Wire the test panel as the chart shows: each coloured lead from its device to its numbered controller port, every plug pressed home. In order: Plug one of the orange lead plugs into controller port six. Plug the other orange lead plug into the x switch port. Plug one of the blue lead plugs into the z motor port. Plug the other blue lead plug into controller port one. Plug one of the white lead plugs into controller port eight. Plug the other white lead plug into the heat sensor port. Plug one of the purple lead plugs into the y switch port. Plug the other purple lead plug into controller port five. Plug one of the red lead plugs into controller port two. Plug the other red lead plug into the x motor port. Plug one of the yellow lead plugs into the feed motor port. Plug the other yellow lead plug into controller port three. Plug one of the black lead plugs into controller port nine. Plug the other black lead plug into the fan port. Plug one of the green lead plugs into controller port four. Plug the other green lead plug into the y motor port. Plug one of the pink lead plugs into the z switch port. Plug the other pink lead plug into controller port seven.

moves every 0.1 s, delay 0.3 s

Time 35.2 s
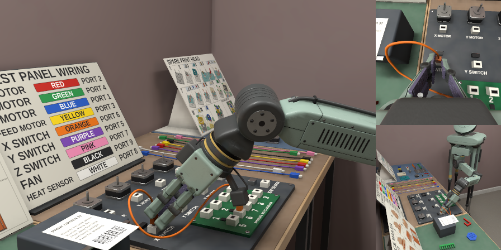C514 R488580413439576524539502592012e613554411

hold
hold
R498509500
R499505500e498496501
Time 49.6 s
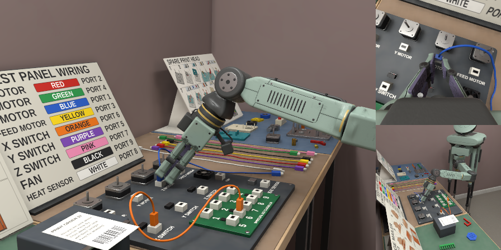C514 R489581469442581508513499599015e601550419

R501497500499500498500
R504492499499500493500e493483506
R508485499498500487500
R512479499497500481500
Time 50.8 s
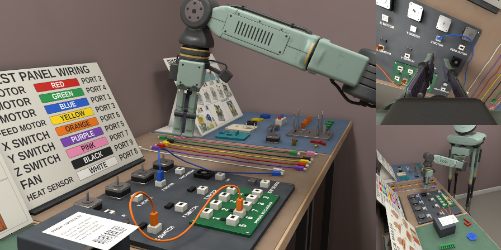C514 R498551468487599502512500599020e587525439

R548513532493496484500e502492503
R552518535491496479500e501482512
R551521534490495476500e500473521
R548525531489495475500e498472528
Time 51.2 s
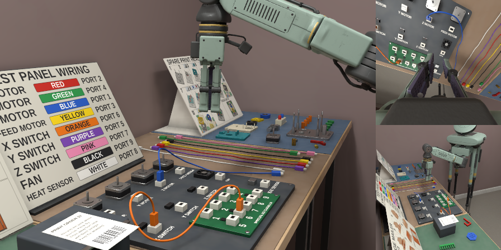C514 R515543479500600497510503600020e588518441

R543533527489496475500e494480531
R537542522489497476500e488493532
R527544515490498479500e485502531
R518542509492499481500e483506532
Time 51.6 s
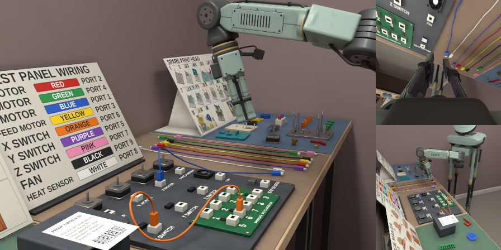C514 R536553493534592483506516598020e589507449

R510533504494499485500e485506529
R505523501495500490500e490505523
R502516500497500494500e493504517
R501510500498500497500e496502510
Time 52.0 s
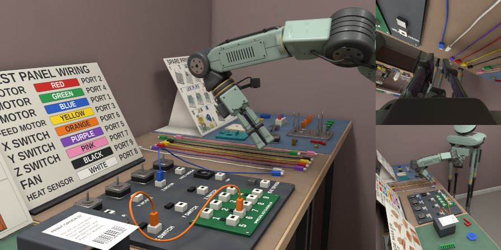C514 R547571499560574472511528595020e583507463

R500505500499500498500e498501506
R500502500
hold
hold
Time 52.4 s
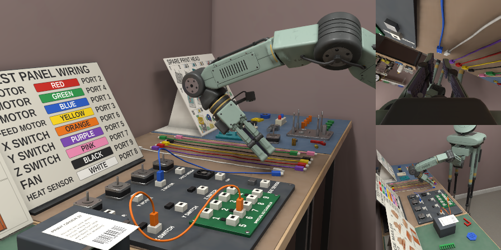C514 R548577499567567468513531594020e579508471

hold
hold
R502505498
R504510496500500501500e500505490
R504515495e498511486
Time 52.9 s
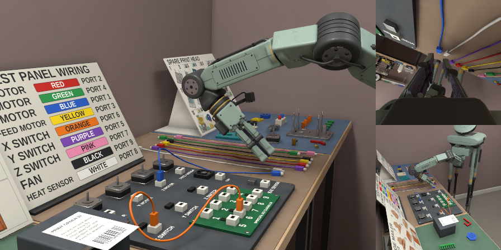C514 R548577499567567468514531594020e579509471

R504517495e497515485
R504514497e498513488
R505508499e499508491
R507504499
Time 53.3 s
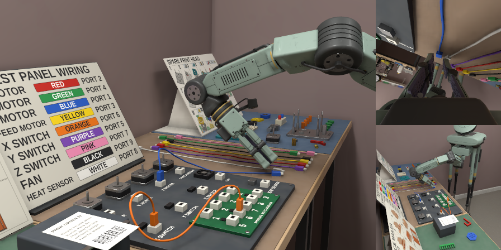C514 R549582497567567468513531594020e578511468

R508503499
R506503499
hold
R500500500
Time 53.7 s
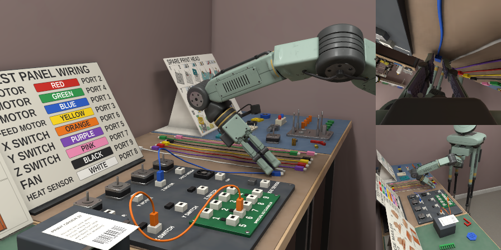C514 R551585496567568468513531594020e578515464

R500500500500500500487
hold
hold
hold
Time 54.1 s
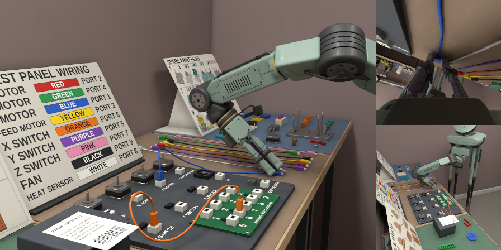C514 R552586496567567468513531594020e579514463

hold
hold
hold
hold
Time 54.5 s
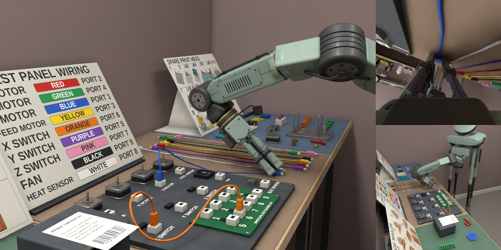C514 R552586496567568468513531594016e579514463

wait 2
R500495500502500505500e505497490
R501489500505500510500e513492477
R502481498508500516500e522486466
R502474496510500521500e530485457
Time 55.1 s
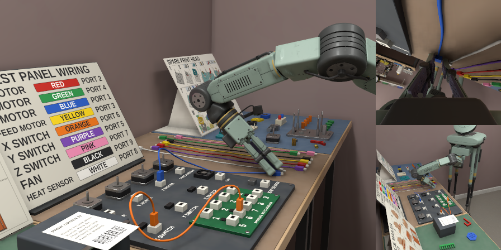C514 R552586496567567468513531594016e579514463

R498465490512500526500e540489447
R494458483514501530500e545499441
R489455475514501531500e546515439
R485453468512501531500e547516448
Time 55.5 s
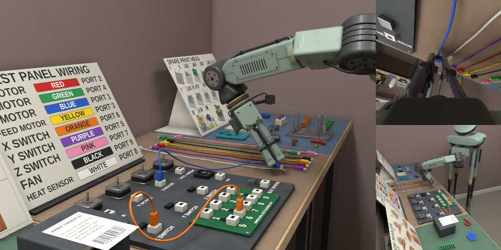C514 R553578496549584476508523597016e588509449

R482453463510502530500e549510458
R479453461509503529500e547509466
R475462456507504526500e542515471
R471473450505504525500e536523474
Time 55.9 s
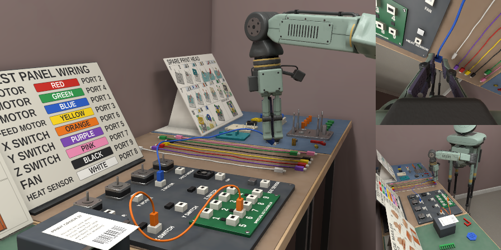C514 R549559485504600494502506600016e608512424

R468485446503504525500e532532476
R467495445502503524500e528538479
R465501444501502522500e522540483
R465504445501502519500e514538488
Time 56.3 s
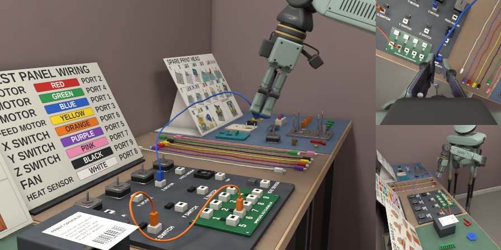C514 R538541466463593506507496600016e627518410

R465511447500502513500e504534493
R467521451499501508500e496529497
R475539466499501504500e497529498
R486554481e502533497
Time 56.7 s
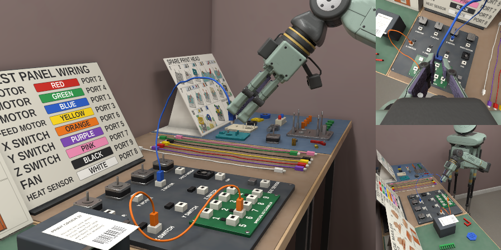C514 R523540441436576511513497599016e637535403

R494555492499500500500
R498548499
R499536502e504519500
R500524502e503510500
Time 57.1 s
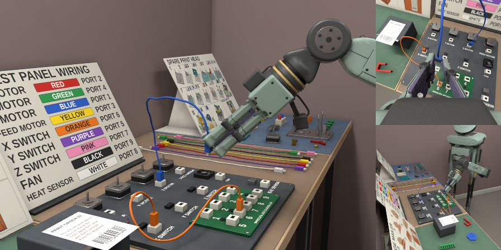C514 R513554425430570511515499599016e637548402

R500515500e502506500
R500508500500501500500e502504500
R500504501
hold
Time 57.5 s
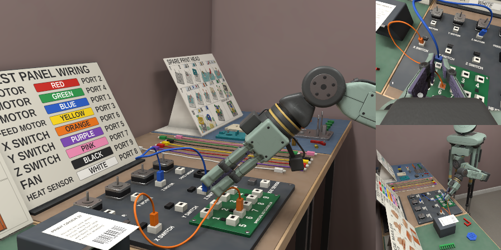C514 R513570425430571511514500599016e639557402

hold
hold
hold
hold
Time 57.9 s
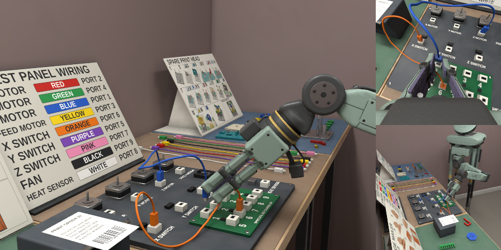C514 R513572425430571511515500599016e640558402

hold
hold
hold
hold
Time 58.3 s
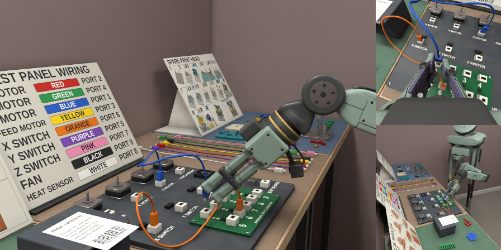C514 R513572425430571511515500599016e639558402

R500505499500498500500
R501509499500497500500
R501509500499498500500
R500507500499499500500
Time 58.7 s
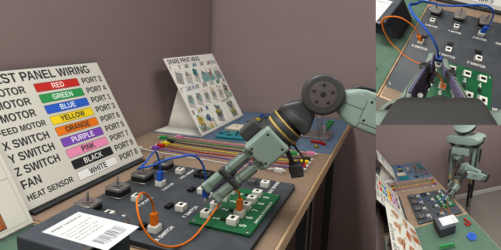C514 R513573425430571511515500599016e639558402

R500506500
R500505500
R500505500
R500506500
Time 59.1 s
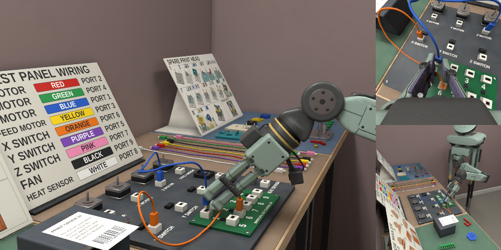C514 R513576425430571508512500599016e640560402

R500508500
R499510500
R498513500
R497516500
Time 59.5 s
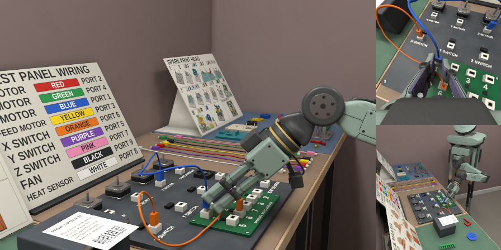C514 R513578425429570508512501599015e641562402

R497517500
R497518500
hold
R498514500
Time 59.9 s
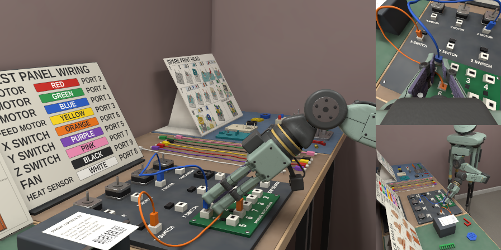C514 R513578425428569508512501599016e641563402

R498511500
R499508499e499494499
R499506499
R500504499
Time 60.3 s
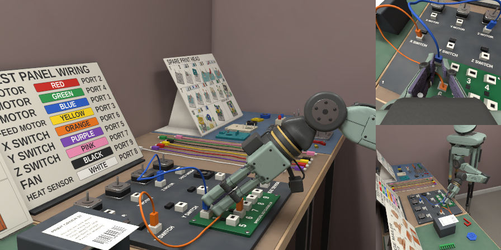C514 R513579425427568508512501599015e641564402

hold
hold
hold
R500505499
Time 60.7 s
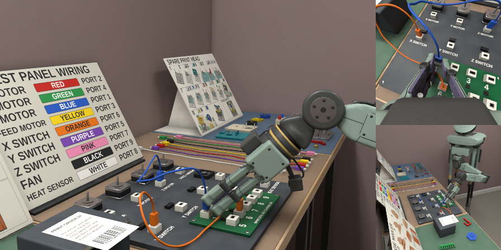C514 R513579425429570509513500599015e641562402

R499506500
R499509500
R498512500
R498516500
R497518500
R497519500
R497516500
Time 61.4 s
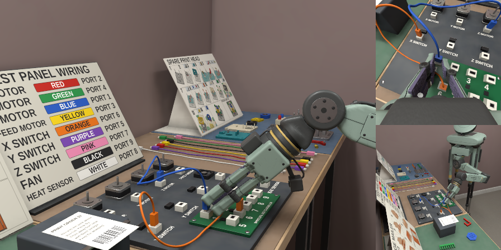C514 R513579425428569509512501599015e641563402

R498510500
R499505500
R499502500
R500500500
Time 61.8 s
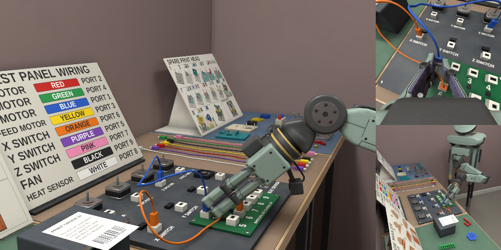C514 R513580425427568508512501599015e642564402

hold
hold
R500500500500500500510
R500500500500500500508
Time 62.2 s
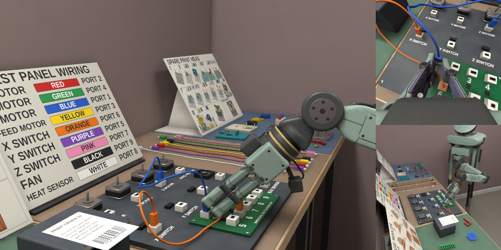C514 R513580425429570508512500599015e641563402

hold
hold
R503497499500500499500
R510490498500500496500
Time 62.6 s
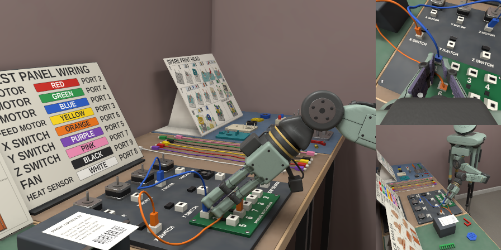C514 R513579425430570508512500599020e641563402

R518480498499500493492e503475497
R526471497499500491500e508467496
R530461497498500491500
R528451497498501494500
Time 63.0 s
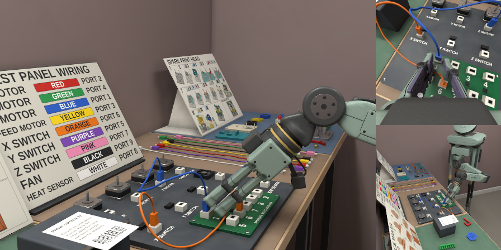C514 R515578425432572508512500599024e641560401

R519444501497505497500e503467501
R510440506494509499500e494462504
R496454522491513500500e481468507
R482476542488517500500e471478509
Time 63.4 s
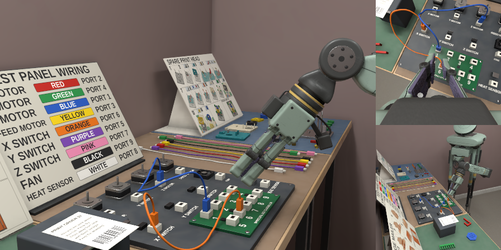C514 R527561424440580506513502599016e645547400

R474495554487521501500e464485511
R472503557485525501500e461490513
R473506554484527502500e461494515
R475507551484529502500e463496516
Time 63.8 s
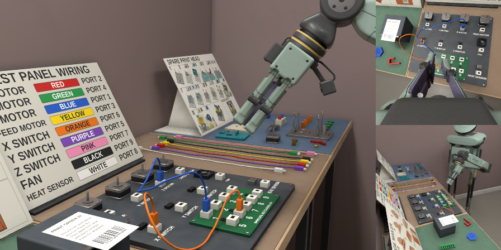C514 R526542433442581507531514594016e638533403

R477507547484530502500e465497517
R477505546484531503500e467497518
R479505542485530503500
R479505542485531503500
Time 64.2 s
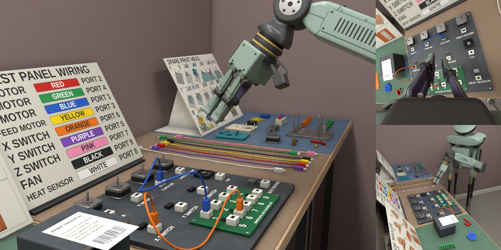C514 R514544457444582511565535568016e621529410

R480505540485530504500
R481505539485531505500e473499522
R481505539486531505500e475499523
R480505539487531506500e474501525
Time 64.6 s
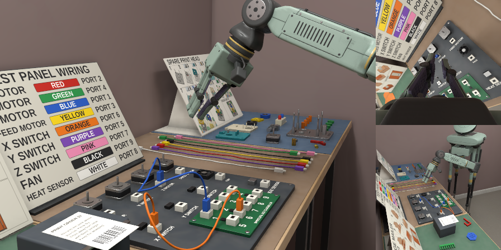C514 R504546477448584517585549521016e605529419

R480505539487531506500e475503526
R480505540487532507500e475503528
R481505539487531508500e476504529
R481505540488531508500e478504531
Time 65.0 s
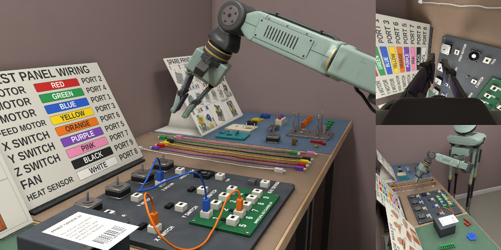C514 R496548494451584523579554471016e593529429

R479506542489531509500e478503534
R478506543489531509500
R477511545489532510500
R476520546489532511500
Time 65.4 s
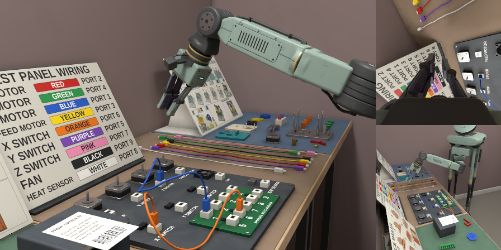C514 R487551512455585529548550428016e582530443

R477530539492528515500e487519526
R482537529498523521500e497531495
R488537518503518524500
R493533509506512523500
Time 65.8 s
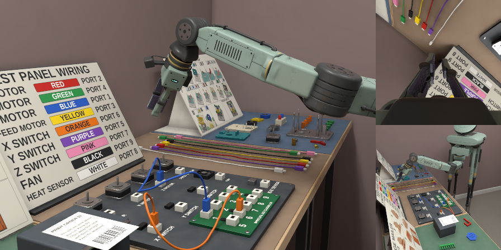C514 R477556532459584536501540408016e573534462

R497526504506508520500
R499517501504505515500
R500511500503503510500
R500507500502502506500
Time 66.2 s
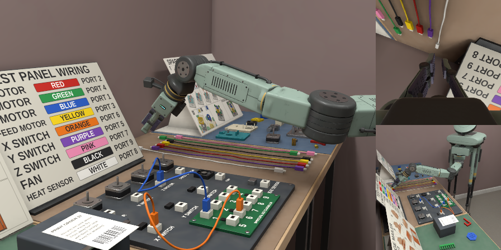C514 R471572541446569549464534413016e573549457

R500504500
hold
hold
hold
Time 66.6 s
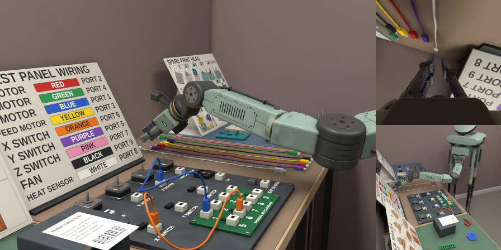C514 R470577542439556555453531417016e576559451

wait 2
R497502504
R494505509
R490509515500500501500
R488511518e492500518
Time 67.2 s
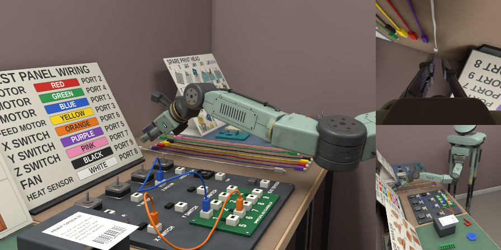C514 R470578542439556556453531417016e576559451

R491514514
R494513508
R496511505
R496507503
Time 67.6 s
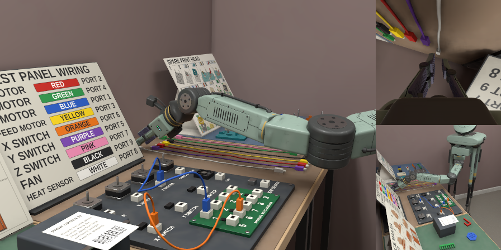C514 R466582549438556556453531417016e574560457

hold
R500501500
R500501500500500500484
hold
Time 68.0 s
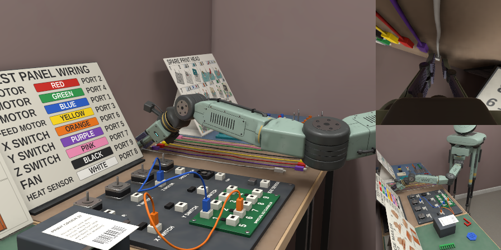C514 R464586550438556556453531417016e573562460

hold
hold
hold
hold
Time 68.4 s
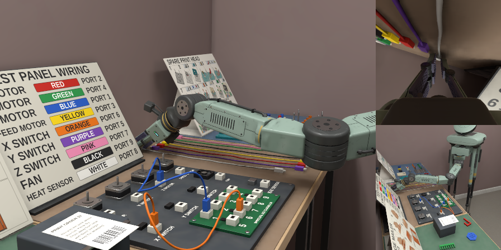C514 R464586551438555556453531417011e573562460

hold
hold
hold
hold
